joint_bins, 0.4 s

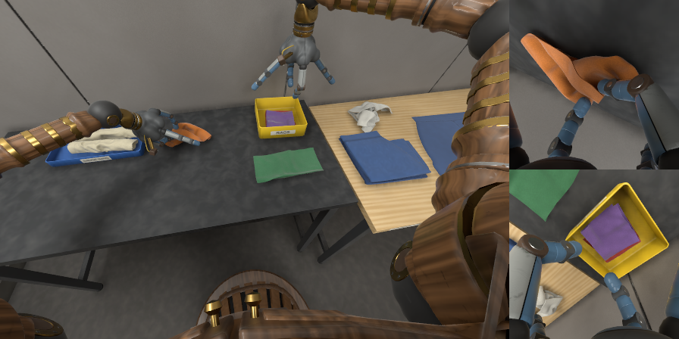R joints 45 107 -94 88 107 -87 44, 754 -272 222, 0 -1 -100, 100 -4 0, 54, tips 0 -37 179, 146 0 157, 0 37 179, -146 0 157. L joints 61 83 -100 105 -105 43 -171, 792 226 48, 49 -41 -77, -59 49 -64, 22, tips 0 21 179, 146 0 157, 0 -21 179, -143 0 160. Torso joints 259. Base. Head -10 54. Camera 109 -12 644, 58 -10 -81, -17 -99 0

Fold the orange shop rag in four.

128 128 128 128 128 128 128 70 128 128 128 128 128 128 128 128 128 128 128 128 126 128 128 125 129 128 127 29 128 128 128 128 128 128 128 128 128 128 128 128 128 128 128 128 128 128
